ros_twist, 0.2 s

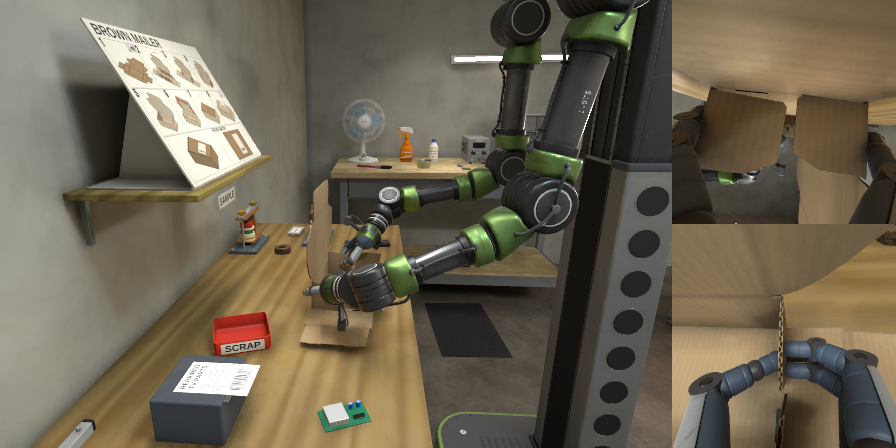R 541 -120 31, 65 6 -76, 7 -100 -3, 0, tips 0 -8 130, 12 8 130, -12 7 128. L 516 93 43, -3 -87 -50, 100 -3 0, 126, tips 0 92 134, 12 -83 141, -12 -91 135. Base. Camera 453 1033 498, 8 -96 -28, -100 -8 -1

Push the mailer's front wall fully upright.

right_twist: {linear: {x: 0.000, y: 0.000, z: 0.000}, angular: {x: 0.00, y: 0.00, z: 0.00}}
right_gripper: {position: 0.000}
right_thumb: {thumb_x: 0.000, thumb_y: 0.000, thumb_z: 0.000}
right_index: {index_x: 0.000, index_y: 0.000, index_z: 0.000}
right_middle: {middle_x: 0.000, middle_y: 0.000, middle_z: 0.000}
left_twist: {linear: {x: 0.010, y: -0.001, z: -0.003}, angular: {x: 0.00, y: 0.00, z: 0.00}}
left_gripper: {position: 0.126}
left_thumb: {thumb_x: 0.000, thumb_y: 0.000, thumb_z: 0.000}
left_index: {index_x: 0.000, index_y: 0.000, index_z: 0.000}
left_middle: {middle_x: 0.000, middle_y: 0.000, middle_z: 0.000}
cmd_vel: {linear: {x: 0.000, y: 0.000}, angular: {z: 0.00}}
